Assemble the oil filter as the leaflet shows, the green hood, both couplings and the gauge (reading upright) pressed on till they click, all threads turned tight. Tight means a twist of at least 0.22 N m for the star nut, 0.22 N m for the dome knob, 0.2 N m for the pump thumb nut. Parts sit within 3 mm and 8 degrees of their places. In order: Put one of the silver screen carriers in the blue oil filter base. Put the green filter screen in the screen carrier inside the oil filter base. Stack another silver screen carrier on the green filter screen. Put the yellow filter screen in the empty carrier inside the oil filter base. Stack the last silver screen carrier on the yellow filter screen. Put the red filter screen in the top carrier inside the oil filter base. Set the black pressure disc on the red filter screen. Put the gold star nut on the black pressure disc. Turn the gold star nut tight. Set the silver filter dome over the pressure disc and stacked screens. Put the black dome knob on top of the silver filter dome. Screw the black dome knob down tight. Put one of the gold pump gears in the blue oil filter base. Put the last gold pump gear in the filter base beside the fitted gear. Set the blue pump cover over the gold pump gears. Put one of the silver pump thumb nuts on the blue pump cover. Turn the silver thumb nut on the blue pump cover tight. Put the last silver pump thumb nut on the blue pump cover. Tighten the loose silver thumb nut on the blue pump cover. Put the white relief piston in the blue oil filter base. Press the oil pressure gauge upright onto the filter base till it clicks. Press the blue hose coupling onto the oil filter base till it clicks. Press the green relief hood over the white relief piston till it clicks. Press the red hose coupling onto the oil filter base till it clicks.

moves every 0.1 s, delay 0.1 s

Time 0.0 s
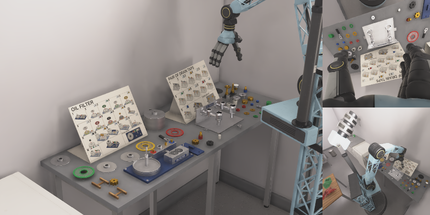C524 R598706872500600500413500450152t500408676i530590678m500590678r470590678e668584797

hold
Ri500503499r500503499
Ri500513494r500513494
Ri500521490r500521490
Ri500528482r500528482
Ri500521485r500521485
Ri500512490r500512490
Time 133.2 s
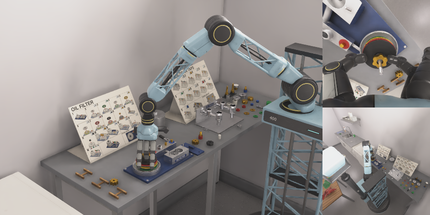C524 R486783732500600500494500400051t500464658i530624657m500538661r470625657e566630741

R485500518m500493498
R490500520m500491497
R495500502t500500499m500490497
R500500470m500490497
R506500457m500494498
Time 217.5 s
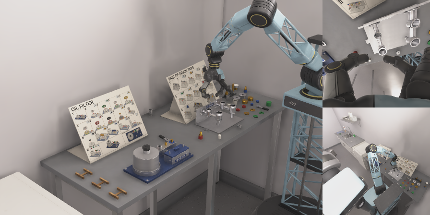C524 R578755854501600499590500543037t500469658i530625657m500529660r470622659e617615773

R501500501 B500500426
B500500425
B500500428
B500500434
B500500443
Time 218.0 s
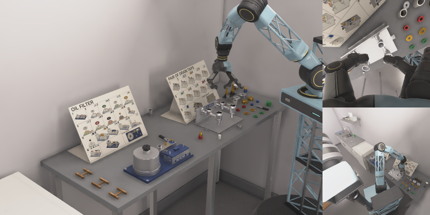C524 R595755888500600498598500519037t500469658i530625657m500529660r470622659e611615800

B500500453
B500500465
R500500499 B500500479
R499500498
hold
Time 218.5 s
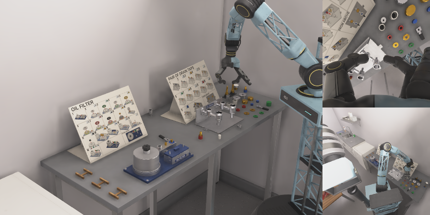C524 R608755906500600498600500503037t500469658i530625657m500529660r470622659e611615816

hold
hold
R500492500
R500486500
R501497504500501500500
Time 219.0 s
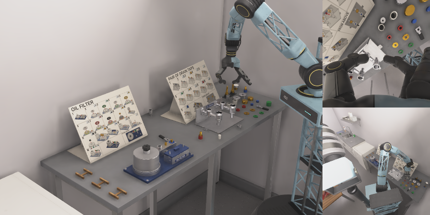C524 R608754905500600498600500503037t500469658i530625657m500529660r470622659e612614815

R503516510500503499500
R506535522500507498500
R509545531501510498500
R512552537501512497500
R511554538501513497500
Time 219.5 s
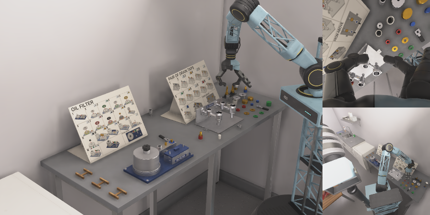C524 R610764913502600498600498495037t500469658i530625657m500529660r470622659e606623824

R509551532501512497500e478548536
R507545524501509498500e483542528
R505534514501506499500
R503524508
R501512503
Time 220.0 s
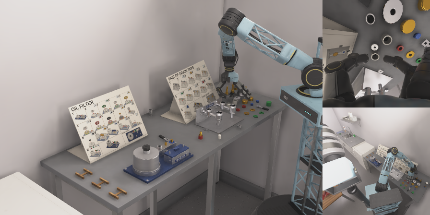C524 R614788927507600497597492477037t500469658i530625657m500529660r470622659e595645841

hold
hold
hold
R500499500500501500500
hold
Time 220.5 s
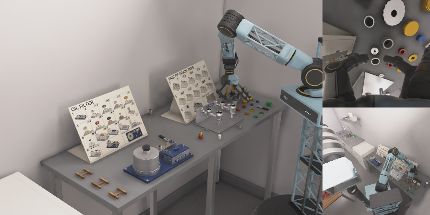C524 R615791928507600498597493476037t500469658i530625657m500529660r470622659e595647843

hold
hold
R500509500501501503500
R500518500502502506500
R501523500502502506500
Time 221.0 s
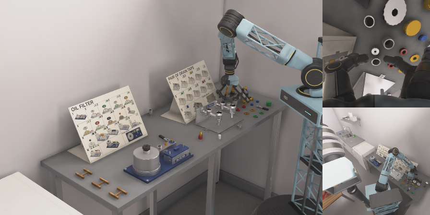C524 R615794928504600499597496475037t500469658i530625657m500529660r470622659e595647843

R501521500
R500517499
R500511500
R500506500
hold
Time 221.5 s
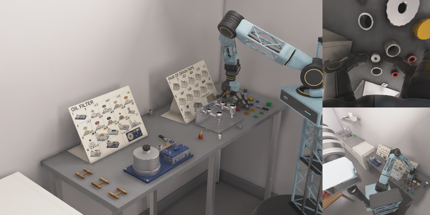C524 R615802928500600500596500473037t500469658i530625657m500529660r470622659e596650849

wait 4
R501500500
hold
hold
hold
Rt500504500m500496500r500503497
Rt500505500m500495500
Rt500505500m500495500
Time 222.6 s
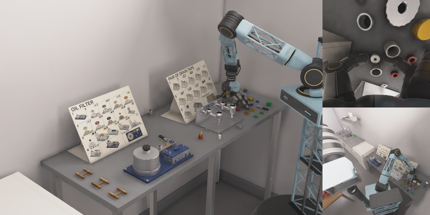C524 R615803928500600500596500473034t500470658i530625657m500527660r470622660e596650850

Rt500504500m500495500r500503497
Rt500503500m500495500
Rm500495500
Rt500503500m500495500
Rt500500499i500499501m500498499
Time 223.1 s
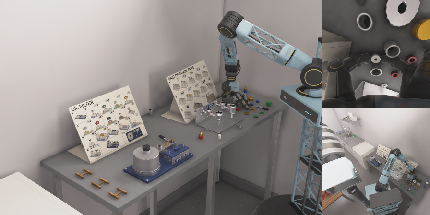C524 R615803928500600500596500473023t500474658i530625657m500521660r470621661e596650850

Rt500501498i500495504m500496497r500501499
Rt500503498i500493506m500493496r500497503
Ri500493506r500493505
Rt500505498i500492506m500493497r500492506
R500496500i500492506r500492506
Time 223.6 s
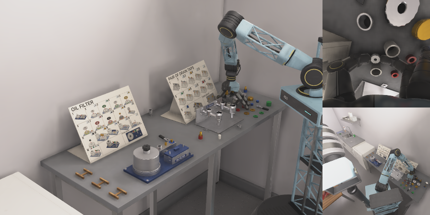C524 R615802928500600500596500473021t500474657i530619662m500519659r470618663e596650850

R499488500t500505498i500492506m500493498r500492506
R499475500501499501500i500492505r500492505e504484489
R500461499500496501500i500492505r500493504e507475484
R495451492500487500500i500492505m500493497r500494503
R489447480500476500500i500492505r500493504
